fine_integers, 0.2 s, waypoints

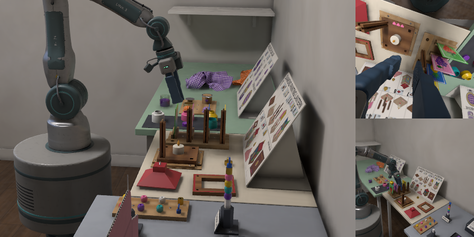R 282 -305 184, 17 -24 -96, 79 62 -1, 33. Base. Camera -904 -1454 637, 68 66 -30, 70 -71 1
28239,-30452,18436,12515,25839,-1989,3298,0,0,0

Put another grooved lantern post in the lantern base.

32057,-29354,17079,12490,25809,-1863,3298,-14,20,0
